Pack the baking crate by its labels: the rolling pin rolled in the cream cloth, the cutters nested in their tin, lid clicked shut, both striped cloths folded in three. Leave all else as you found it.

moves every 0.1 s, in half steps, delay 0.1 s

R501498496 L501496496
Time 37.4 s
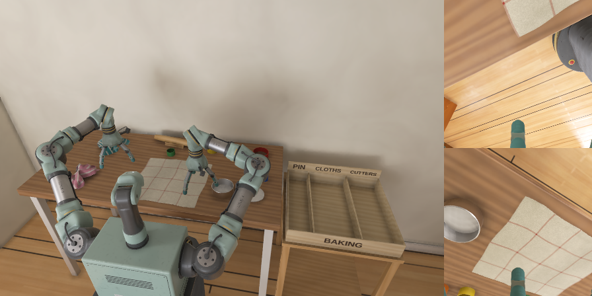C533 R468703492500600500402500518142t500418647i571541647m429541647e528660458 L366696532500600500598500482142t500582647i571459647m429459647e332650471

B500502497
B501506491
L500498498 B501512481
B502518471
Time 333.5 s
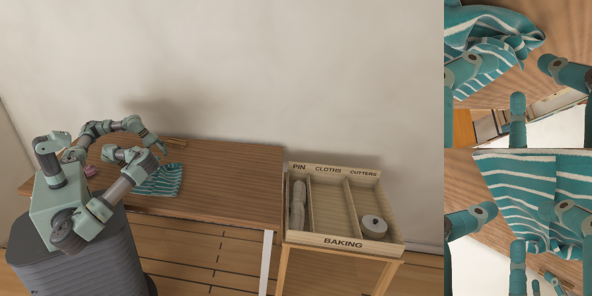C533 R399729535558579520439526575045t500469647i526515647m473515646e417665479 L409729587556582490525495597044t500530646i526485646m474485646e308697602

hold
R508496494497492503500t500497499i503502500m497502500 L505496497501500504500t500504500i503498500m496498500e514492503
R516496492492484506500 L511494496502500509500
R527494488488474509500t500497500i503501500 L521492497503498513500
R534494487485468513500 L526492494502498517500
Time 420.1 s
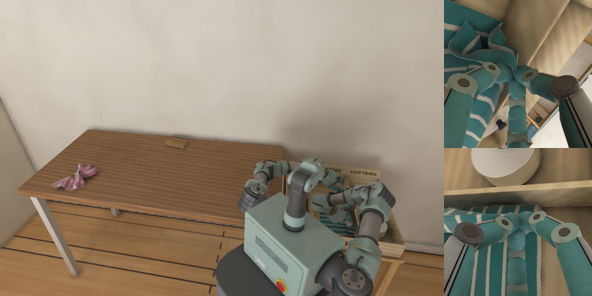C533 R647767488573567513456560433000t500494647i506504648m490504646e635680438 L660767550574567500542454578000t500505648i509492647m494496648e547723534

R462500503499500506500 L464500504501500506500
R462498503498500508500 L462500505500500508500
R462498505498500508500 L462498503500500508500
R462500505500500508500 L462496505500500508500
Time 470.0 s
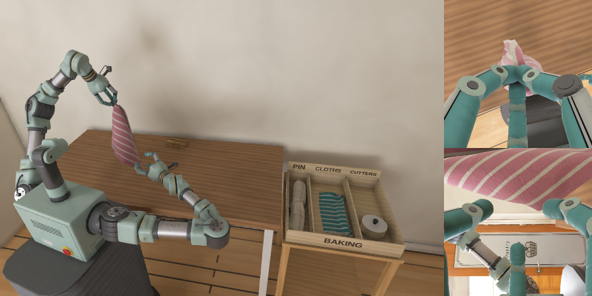C533 R405690515430500571464586465055t500465646i531518647m469517647e489699418 L369631557531588536595471490000t500505647i504496648m489493646e299626528

hold
hold
hold
hold
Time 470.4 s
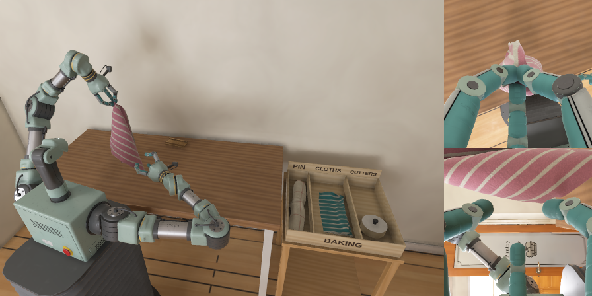C533 R405690515430500571464586465055t500465646i531518647m469517647e489699418 L369631557531588536595471490000t500505647i504496648m489493646e299626528

hold
hold
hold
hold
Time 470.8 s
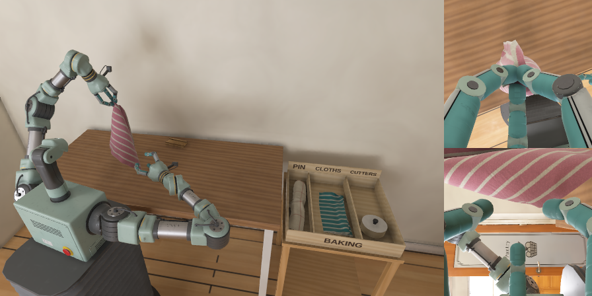C533 R405690515430500571464586465055t500465646i531518647m469517647e489699418 L369631557531588536595471490000t500505647i504496648m489493646e299626528

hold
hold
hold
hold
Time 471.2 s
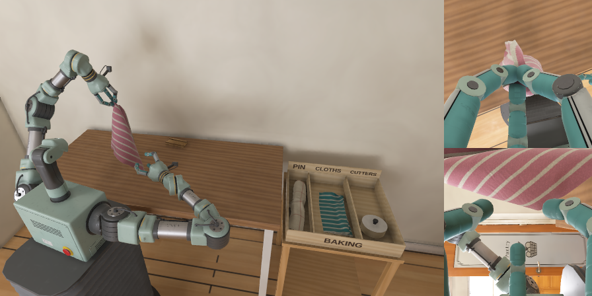C533 R405690515430500571464586465055t500465646i531518647m469517647e489699418 L369631557531588536595471490000t500505647i504496647m489493646e299626528

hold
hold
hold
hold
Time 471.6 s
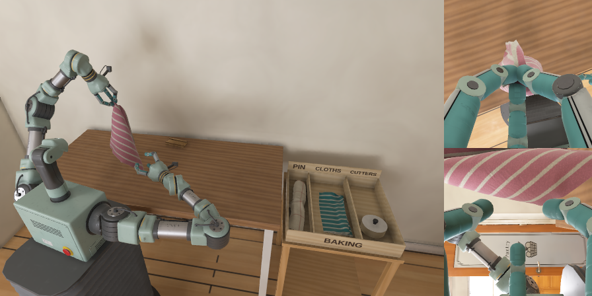C533 R405690515430500571464586465055t500465646i531518647m469517647e489699418 L369631557531588536595471490000t500505647i504496648m489493646e299626528

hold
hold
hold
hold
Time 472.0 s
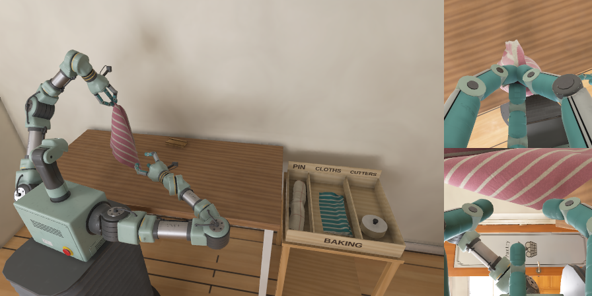C533 R405690515430500571464586465055t500465646i531518647m469517647e489699418 L369631557531588536595471490000t500505647i504496648m489493646e299626528

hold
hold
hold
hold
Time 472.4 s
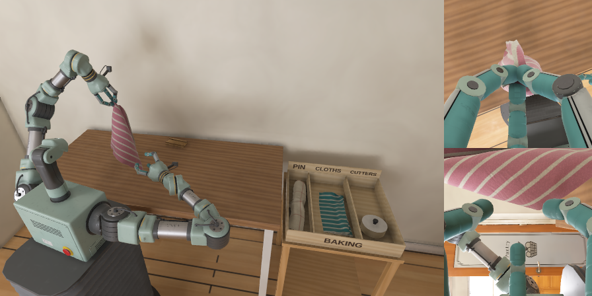C533 R405690515430500571464586465055t500465646i531518647m469517647e489699418 L369631557531588536595471490000t500505647i504496648m489493646e299626528

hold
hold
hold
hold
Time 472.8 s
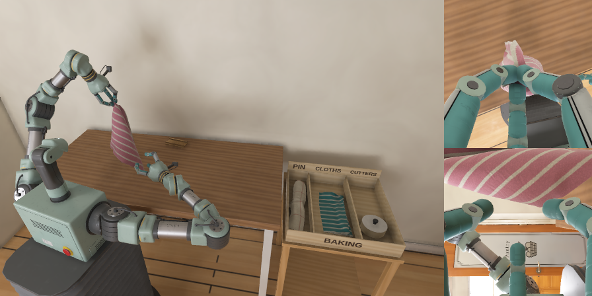C533 R405690515430500571464586465055t500465646i531518647m469517647e489699418 L369631557531588536595471490000t500505647i504496648m489493646e299626528

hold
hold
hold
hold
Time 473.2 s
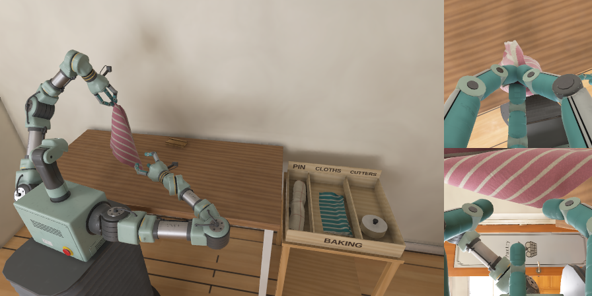C533 R405690515430500571464586465055t500465646i531518647m469517647e489699418 L369631557531588536595471490000t500505647i504496648m489493646e299626528

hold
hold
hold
R496498501493498504500t500505500i496497500m504498500 L495496497500504498500
